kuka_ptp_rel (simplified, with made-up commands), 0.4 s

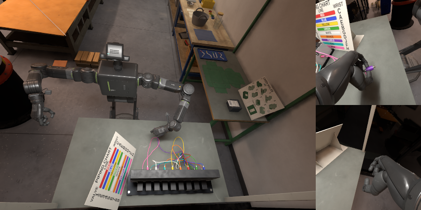R joints 113 95 -86 122 93 -72 45, 373 -371 1163, 7 36 -93, 98 -17 1, 15, tips 17 26 106, 17 68 108, 7 43 74, -10 40 66, -22 39 60. L joints 84 82 -102 106 125 -63 -51, 310 319 935, -34 -10 -94, -39 92 4, 2, tips 18 -34 106, 19 -58 107, 7 -45 63, -10 -42 56, -22 -42 51. Torso joints 340. Base. Camera 819 154 2057, -56 14 -81, 3 99 15

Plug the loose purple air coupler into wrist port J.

R: GRIP(14.8)
L: PTP_REL {A1 1.00, A2 2.36, A3 1.42, A4 4.65, A5 -6.30, A6 8.17, A7 19.68}
L: GRIP(0.0)
